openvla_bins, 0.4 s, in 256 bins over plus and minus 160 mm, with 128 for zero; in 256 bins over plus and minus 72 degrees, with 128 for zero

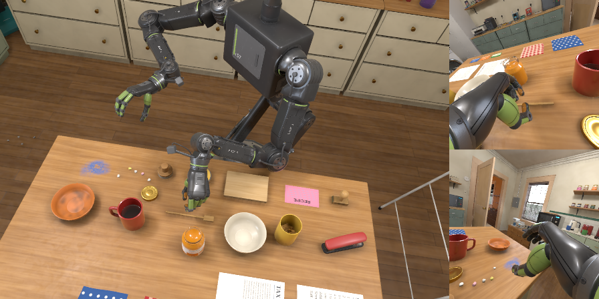R -327 -120 1236, -33 94 11, -69 -16 -70, 69, tips 15 5 124, 21 89 125, 4 89 125, -13 89 122, -27 87 110. L -134 187 1186, -38 70 61, -25 -71 66, 9, tips 17 -30 106, 18 -63 107, 6 -44 74, -10 -40 66, -22 -39 59. Camera 1126, 7 -59 -80

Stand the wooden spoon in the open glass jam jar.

128 128 128 128 128 128 182 128 128 128 128 128 128 128 128 128 128 128 128 128 128 128 110 128 128 136 157 132 33 128 128 128 128 128 128 128 128 128 128 128 128 128 128 128
